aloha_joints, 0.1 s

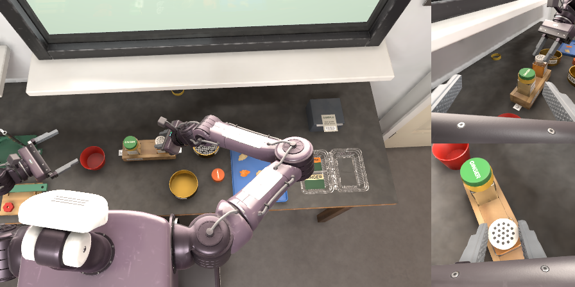R joints 78 52 -109 107 -26 -2 -112, 474 -59 112, 23 61 -76, 94 -35 0, 40. L joints 24 97 -75 121 21 28 -128, 422 237 222, 58 -78 -25, -81 -56 -15, 110. Torso joints 780. Base. Camera -6 -229 1309, 36 -2 -93, -5 -100 0
[0.427, 1.687, -1.304, 2.104, 0.361, 0.490, -2.237, 1.00, 1.355, 0.900, -1.900, 1.869, -0.451, -0.028, -1.963, 0.36, 0.780, 0.000, 0.000, 0.000]

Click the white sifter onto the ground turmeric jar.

[0.426, 1.686, -1.304, 2.104, 0.361, 0.489, -2.238, 1.00, 1.354, 0.904, -1.901, 1.871, -0.451, -0.028, -1.966, 0.64, 0.780, 0.000, 0.000, 0.000]
